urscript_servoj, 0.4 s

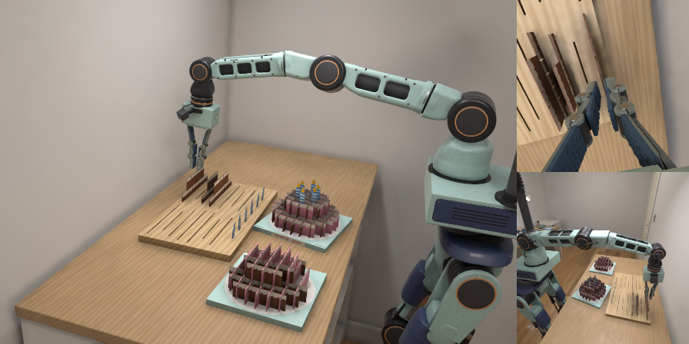R joints 7 76 16 25 -16 76 -88, 755 -45 113, 7 -1 -100, 100 -3 7, 10. Torso joints 432. Base. Camera 212 1281 669, 24 -90 -37, -96 -28 6
servoj([0.1173, 1.3262, 0.2744, 0.4382, -0.2829, 1.3250, -1.5417])
rq_move(237)
set_torso([0.432])
set_base([0.000, 0.000, 0.0000])

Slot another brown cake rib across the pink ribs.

servoj([0.1156, 1.3431, 0.2729, 0.4368, -0.2830, 1.3089, -1.5402])
